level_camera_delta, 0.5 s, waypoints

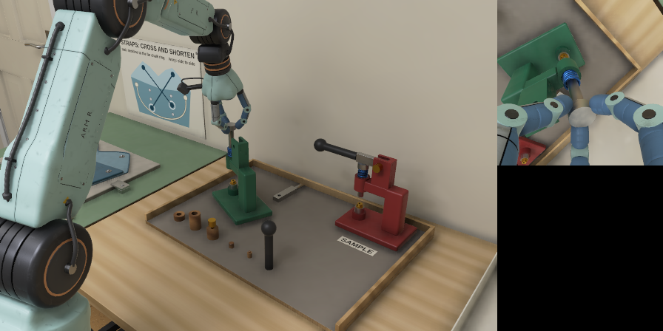R -57 431 1080, 12 97 20, 49 -23 84, 20, tips 0 -17 147, 16 10 146, -17 10 146. Base. Camera 653, -1 45 89, 100 3 0

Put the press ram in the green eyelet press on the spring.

R500507500500500500485t500516492i481490489m520490489 B500500500
